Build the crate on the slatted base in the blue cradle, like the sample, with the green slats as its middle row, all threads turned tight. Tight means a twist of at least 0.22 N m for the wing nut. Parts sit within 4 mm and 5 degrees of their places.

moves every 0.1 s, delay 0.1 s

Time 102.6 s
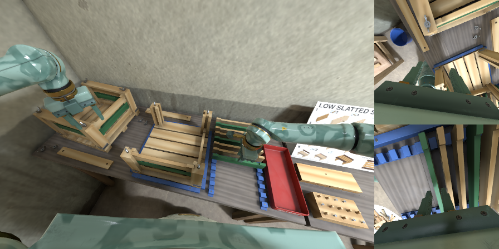C551 R564640314500600501522499598023e619554278 L410592326499600499579501561066e369538267

hold
R499507500
R499515500499501500500
R500521499
R500523499
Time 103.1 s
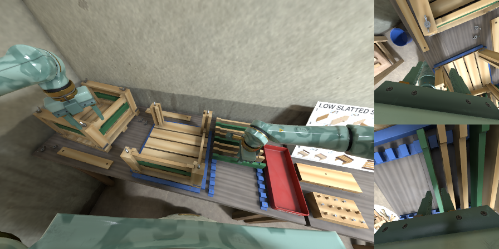C551 R564646314500600500522500597023e617557279 L410592326499600499579501561066e369538267

R500520499
R500514500
R500506500
R500501500
hold
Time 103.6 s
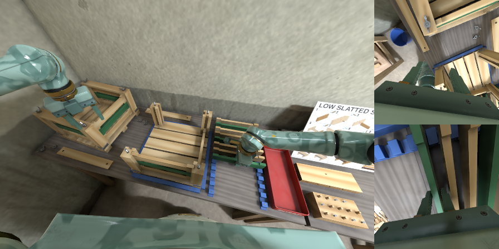C551 R564653314500600500522500597023e615561279 L410592326499600499579501561066e369538267

R500500499501500500477
hold
hold
R500499500
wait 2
R500492500
R500482500
